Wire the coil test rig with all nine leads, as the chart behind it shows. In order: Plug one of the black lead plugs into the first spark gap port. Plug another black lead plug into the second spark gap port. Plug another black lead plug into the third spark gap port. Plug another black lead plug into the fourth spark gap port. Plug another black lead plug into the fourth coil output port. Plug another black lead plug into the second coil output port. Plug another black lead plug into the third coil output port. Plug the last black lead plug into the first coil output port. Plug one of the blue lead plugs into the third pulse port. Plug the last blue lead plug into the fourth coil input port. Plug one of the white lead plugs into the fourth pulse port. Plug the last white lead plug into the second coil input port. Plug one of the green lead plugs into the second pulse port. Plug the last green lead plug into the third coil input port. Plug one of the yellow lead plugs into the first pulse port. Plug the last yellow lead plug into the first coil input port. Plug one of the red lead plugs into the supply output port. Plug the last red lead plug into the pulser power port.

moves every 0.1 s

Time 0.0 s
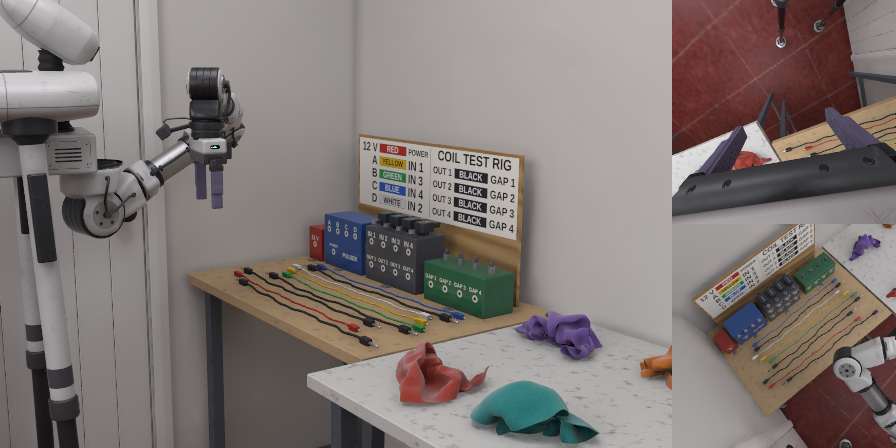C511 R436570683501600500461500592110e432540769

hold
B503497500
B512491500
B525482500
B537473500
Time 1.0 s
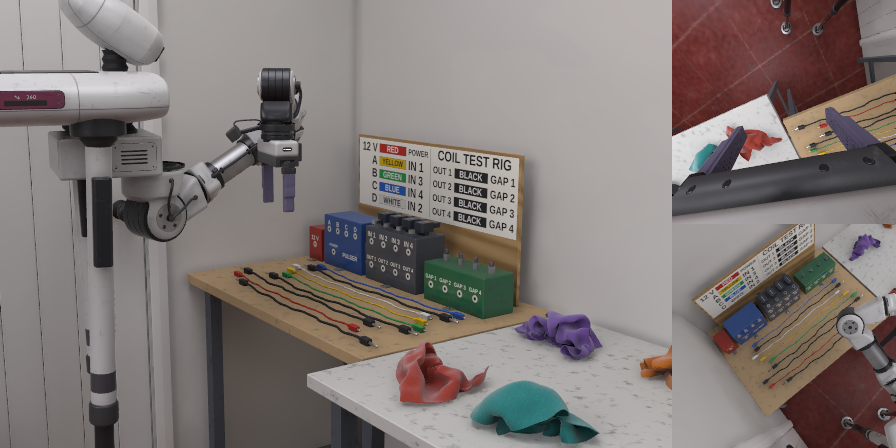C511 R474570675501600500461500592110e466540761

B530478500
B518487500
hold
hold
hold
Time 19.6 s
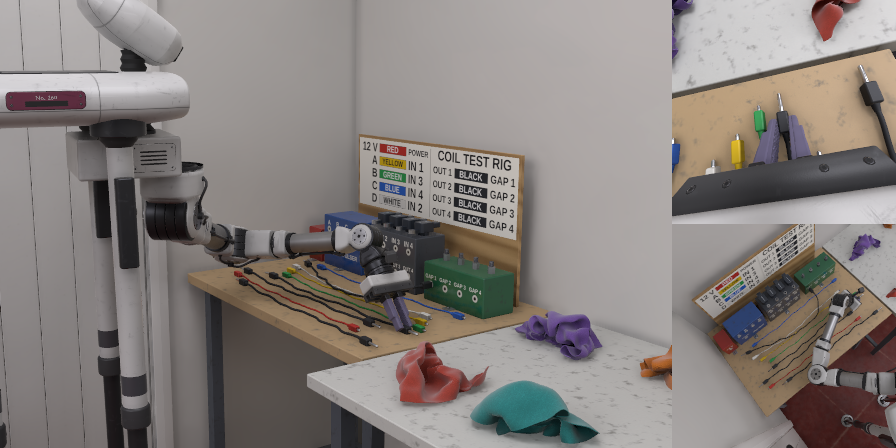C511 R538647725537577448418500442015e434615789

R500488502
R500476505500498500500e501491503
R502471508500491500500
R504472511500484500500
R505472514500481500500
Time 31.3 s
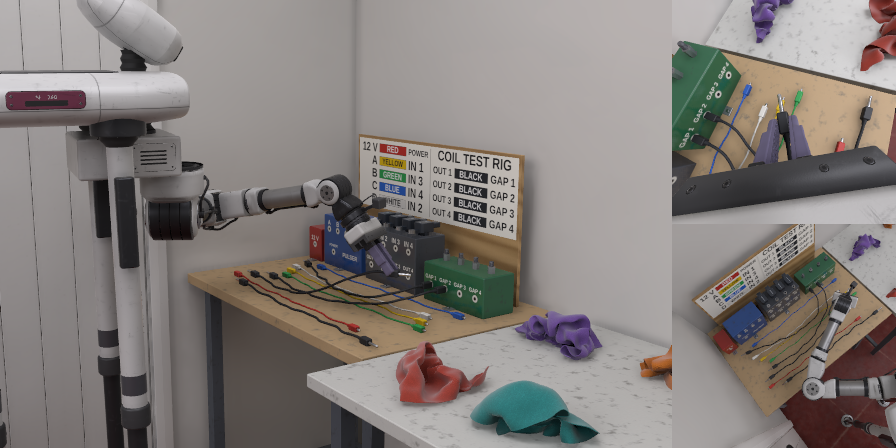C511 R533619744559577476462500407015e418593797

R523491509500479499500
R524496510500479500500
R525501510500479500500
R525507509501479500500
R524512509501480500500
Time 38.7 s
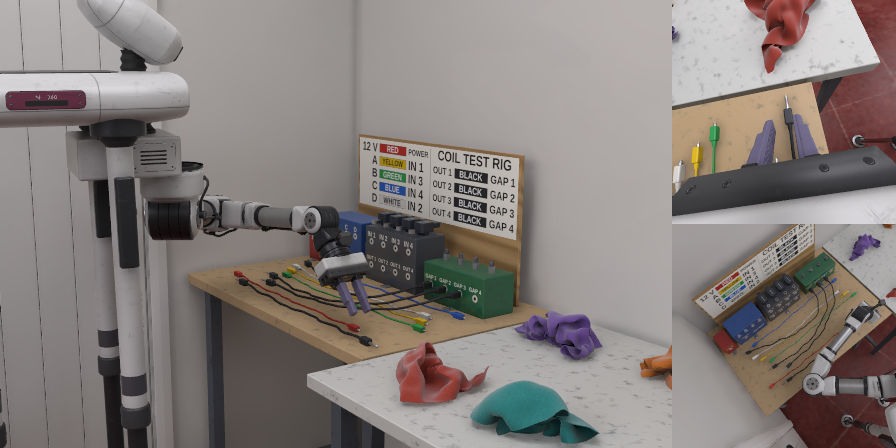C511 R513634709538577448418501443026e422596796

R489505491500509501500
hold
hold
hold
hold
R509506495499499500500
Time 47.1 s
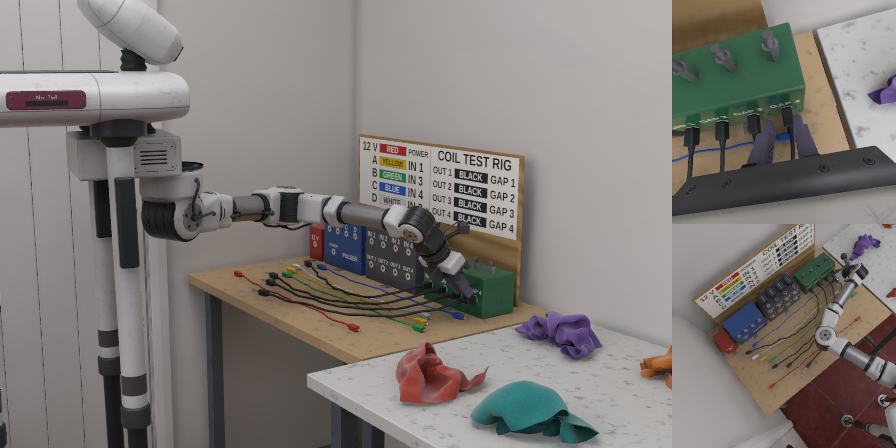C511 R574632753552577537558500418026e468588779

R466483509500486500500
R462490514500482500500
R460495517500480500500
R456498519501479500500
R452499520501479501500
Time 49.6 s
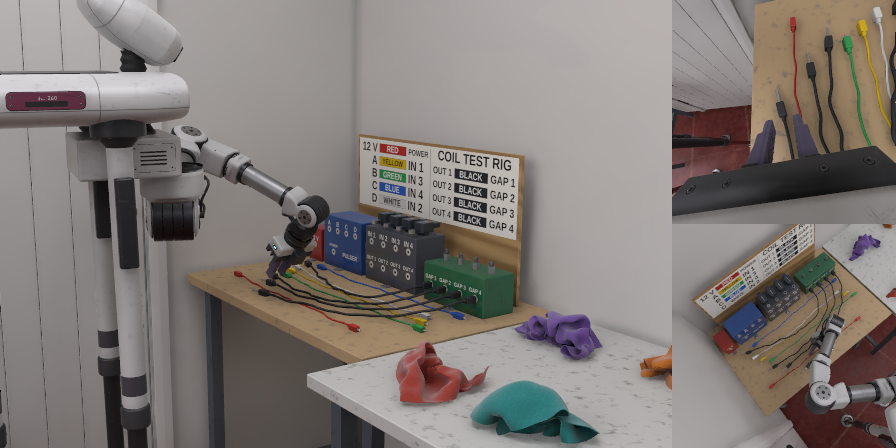C511 R459634795456577547573500568026e407554793

R487505505500493500500
R495502502
hold
hold
hold
R496509506
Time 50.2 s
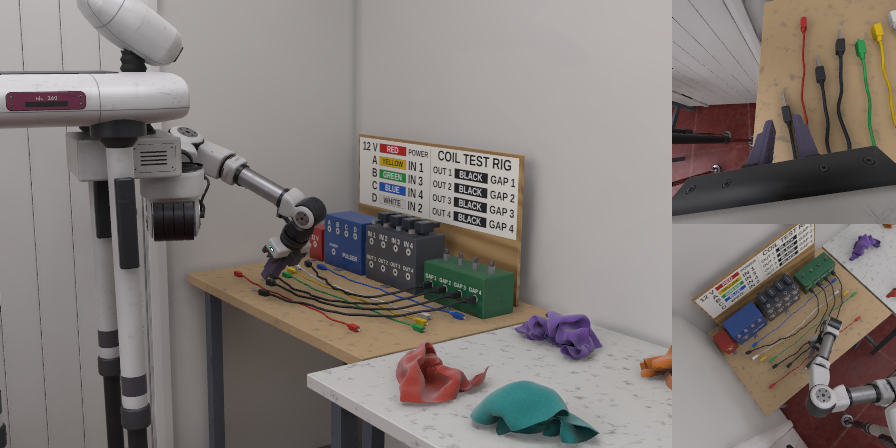C511 R456635796455577545571500571026e404554793

R491518511501499501500
R490522511
R493520508500499500500
R495518505
R496515503
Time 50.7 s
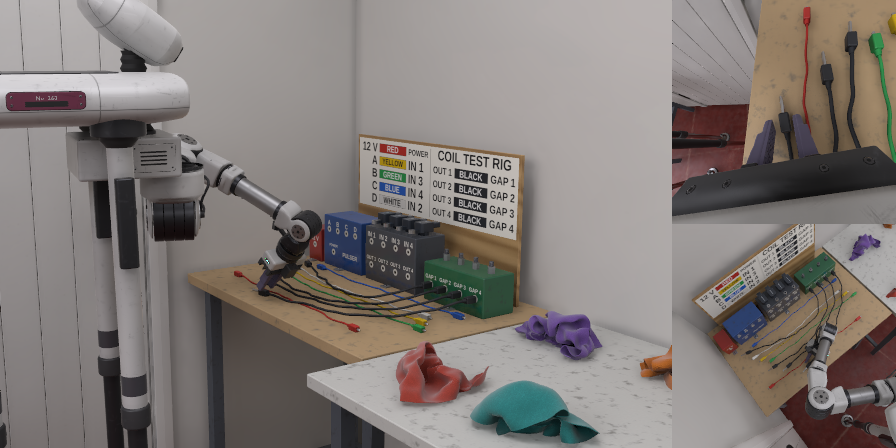C511 R453644800453576545569500572026e403559795

R498510502
hold
hold
hold
R500500500500500500474
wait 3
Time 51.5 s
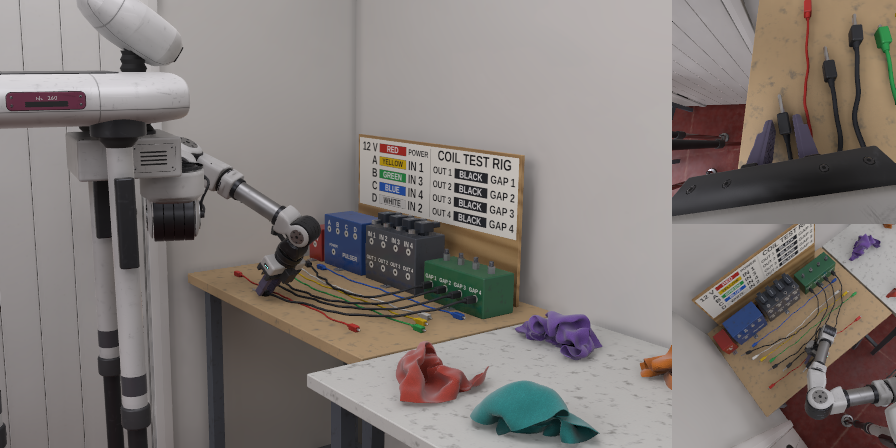C511 R452647801453576545570500572025e403561795

hold
hold
R502494499
R504483498500501500500
R508472498500505500500
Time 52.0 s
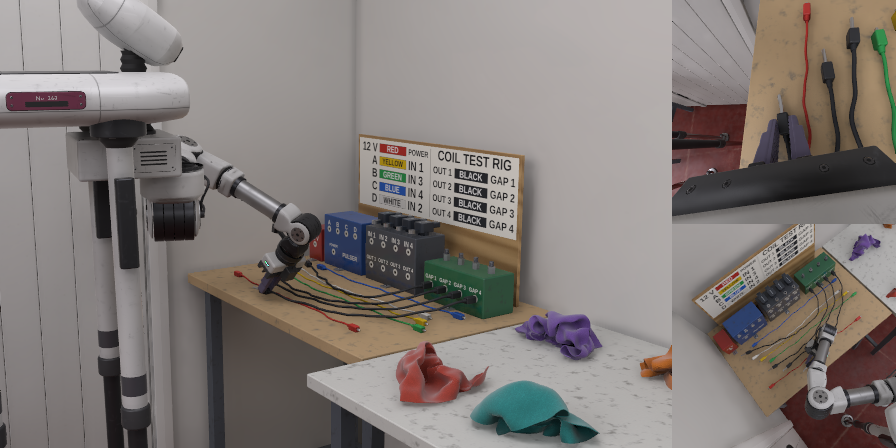C511 R453644800454576545570500572015e403559794

R513467500500512500500
R519465501500517500500
R523463501500519500500
R526464500500520500500
R526467500500520500500e498485494
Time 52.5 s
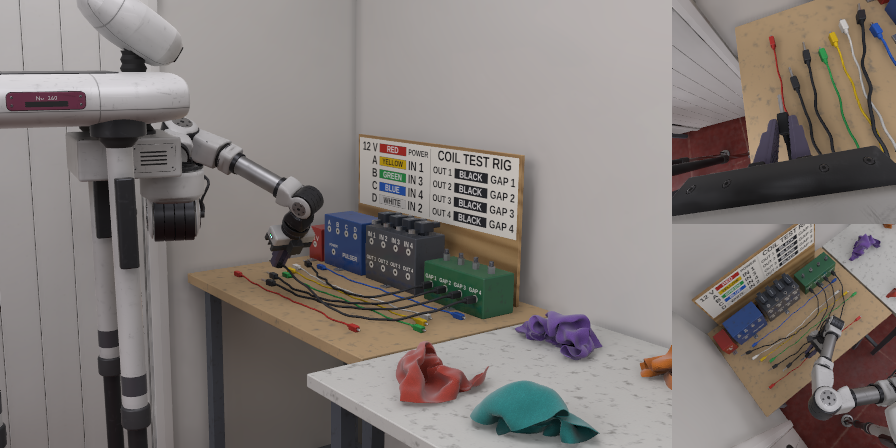C511 R463626800468576556587500549015e402547790

R527472500500520500500e495501500
R528476501500519500500e497505502
R530481500500519500500e502500500
R533484500500520500500e506495499
R536488499500520500500e507505503
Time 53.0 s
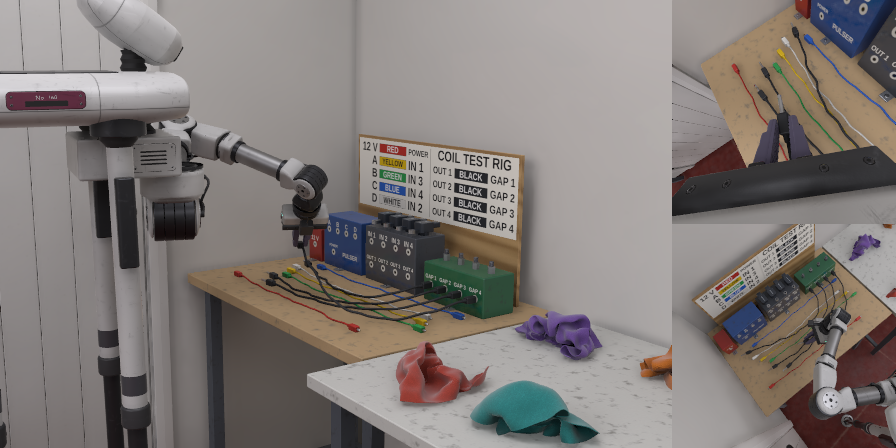C511 R477614800488576564599501517015e402546790

R538493499500520499500e509518508
R540498498500520499500e511519508
R542500498500520500500
R541502497500520500500
R540505497500520499500
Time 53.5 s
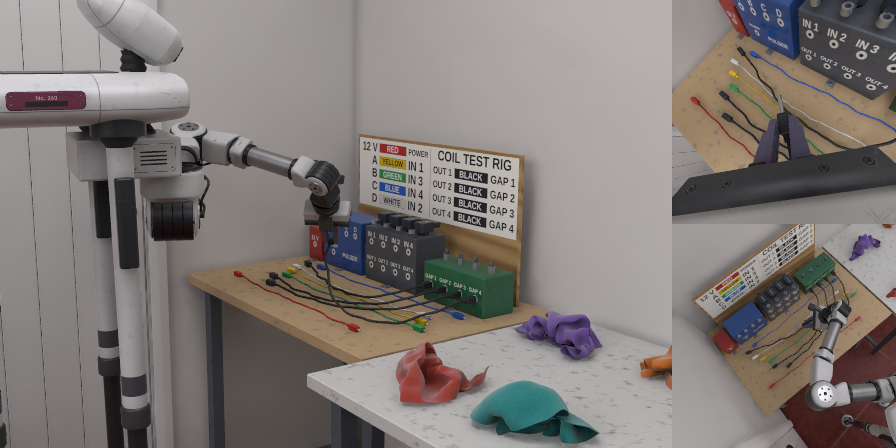C511 R498613799511576564598501482015e409552793

R538509498500520499500
R536513498500520500500
R534517497499520500500
R531521497499520499500
R529525497500519499500
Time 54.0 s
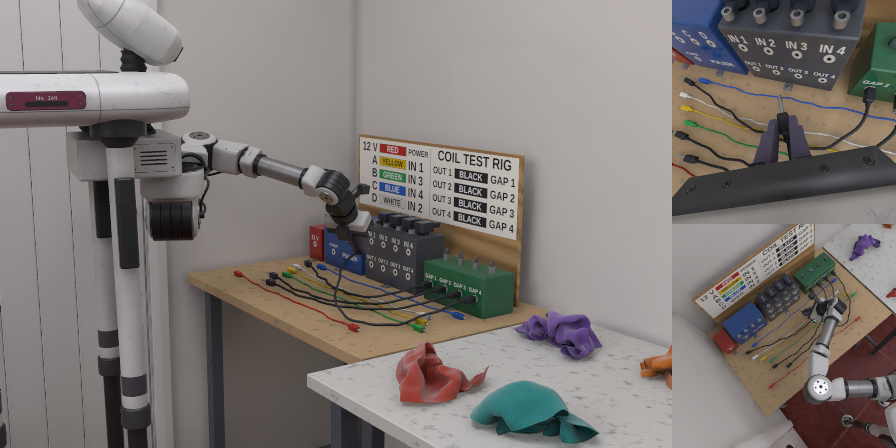C511 R516619798532576556586501449015e414558795

R530530498500519500500
R529532499500519500500
R527531501499520500500
R521526502499519499500
R516521504499516499500e498512502
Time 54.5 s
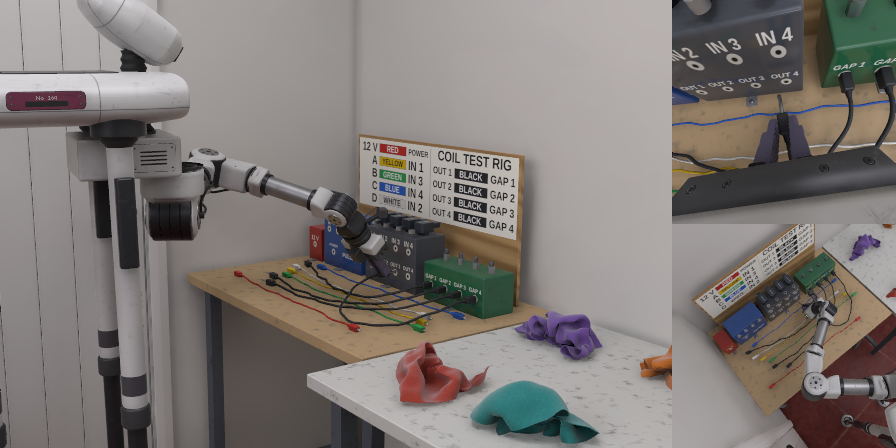C511 R530634798549577542564501423015e418569797

R509514504500511499500e498506501
R504506502
hold
R500500500
hold
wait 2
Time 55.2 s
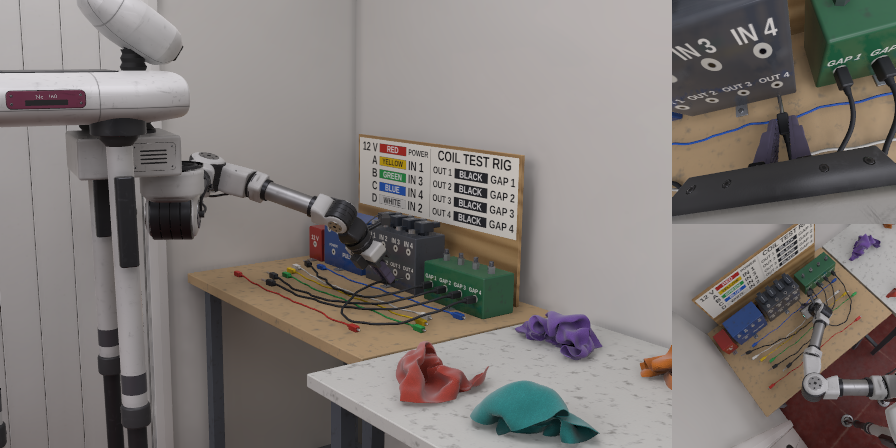C511 R533638799553576537557501418015e417570797

R504500503499501501500
R508499506
R510499507
R509500506
R508500505
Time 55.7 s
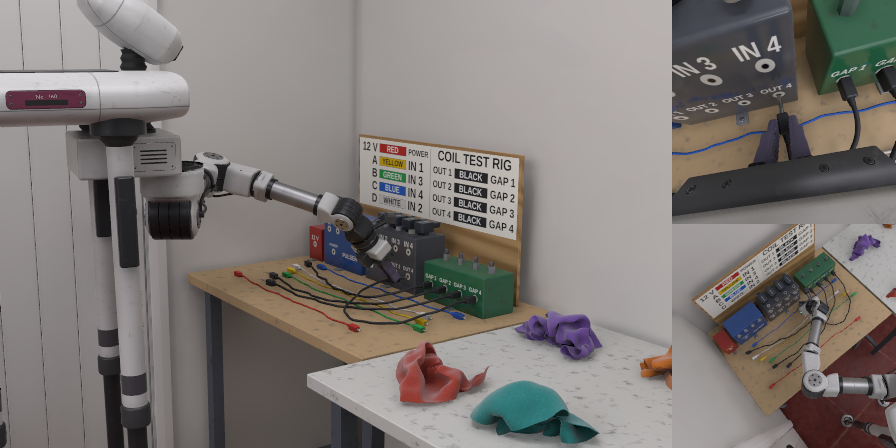C511 R536637802553577536556501417015e420570797

R506500504
R506501504
hold
R500501500
hold
R501501501
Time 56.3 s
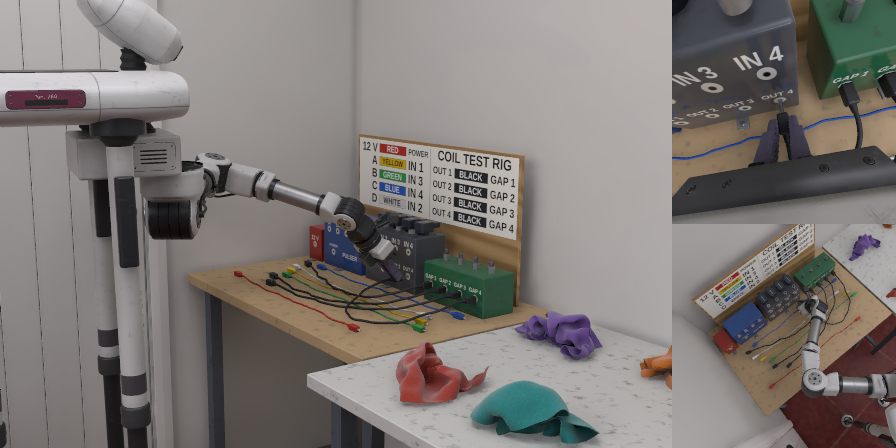C511 R538637803553577536556501417015e421571797

R505501503
R510501507
R513501508
R512501508
R512502508
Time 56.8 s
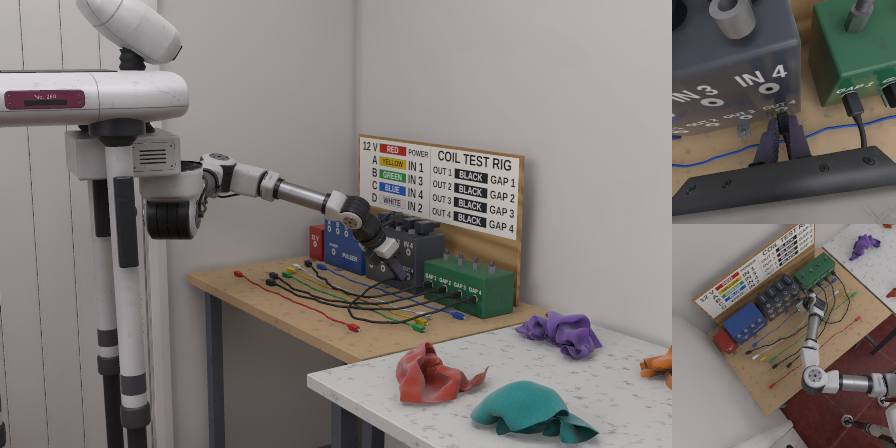C511 R541637805552577536556501417015e424571797

R511502508
hold
hold
R503501502
R499501500
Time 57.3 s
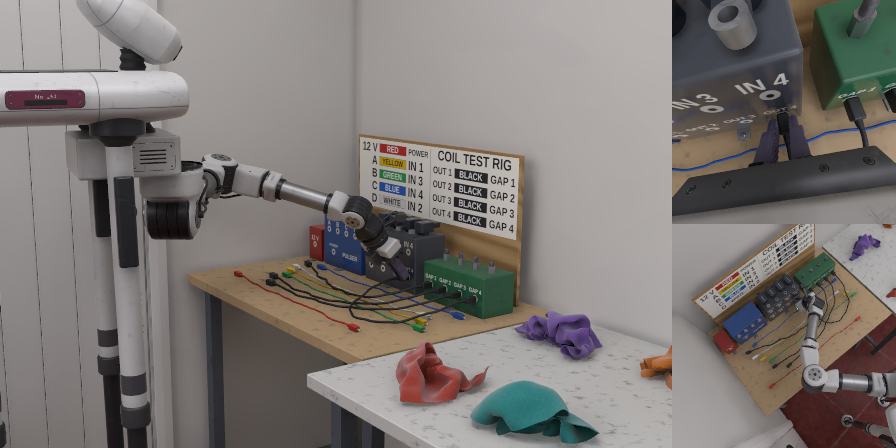C511 R542637806552577536556501417015e425571797

R499501499
hold
hold
R499501499500500500511
hold
hold
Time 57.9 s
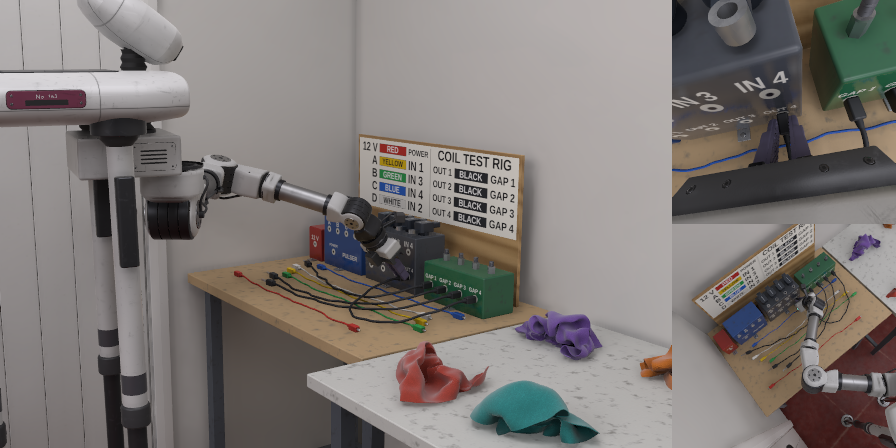C511 R542637806553576537556501417015e425572797

hold
hold
hold
R497494499
R490484498e491486499
R482480499500496500500
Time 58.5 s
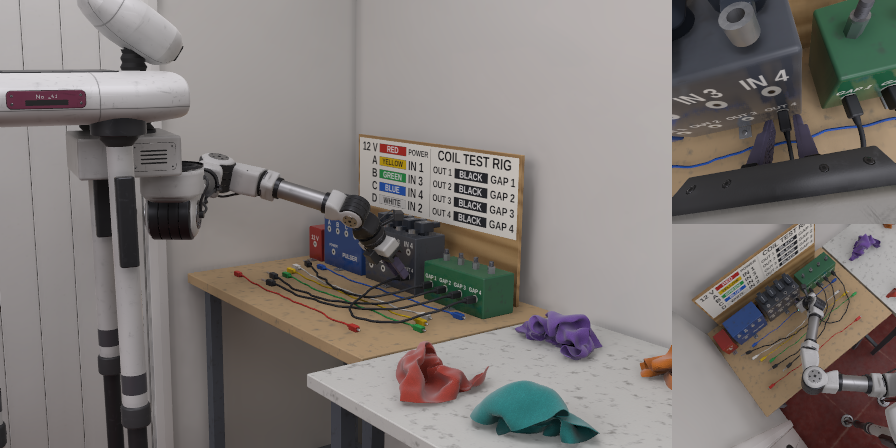C511 R540635805553577536556501417026e423569797

R476484502500488500500
R473492504500483500500
R472497507500480500500
R471500508500480500500
R470501508500480501500
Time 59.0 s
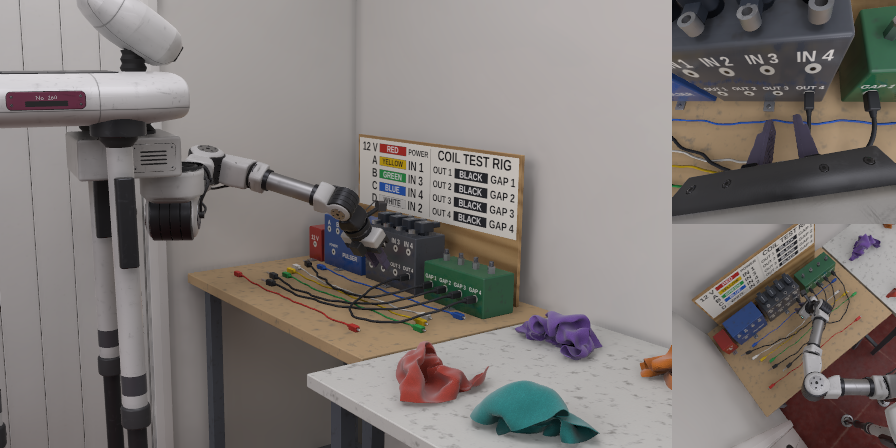C511 R527630807542576549576500436026e417566797

R468502508500480501500
R467502508500480500500e493495499
R464503509500480500500
R462502509500480501500
R462502508500481501500
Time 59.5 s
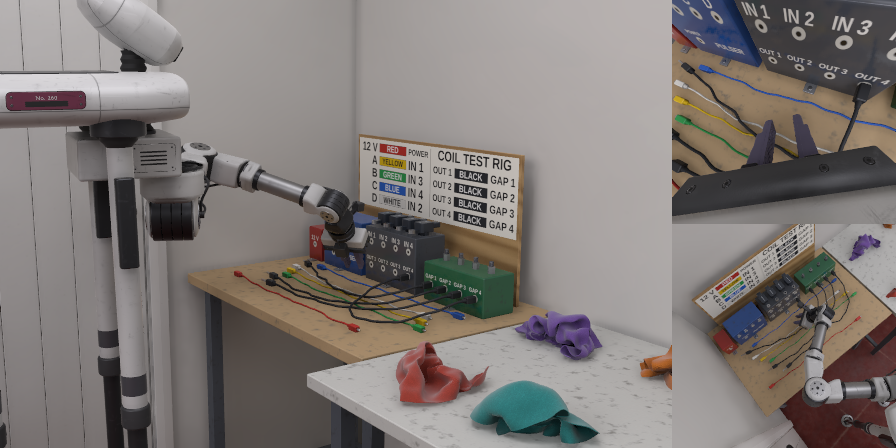C511 R509632811522577560594500466026e412564796

R464502508501481501500
R465502507501480501500
R466502507500480500500
R466502507500480500500
R466502507500480500500
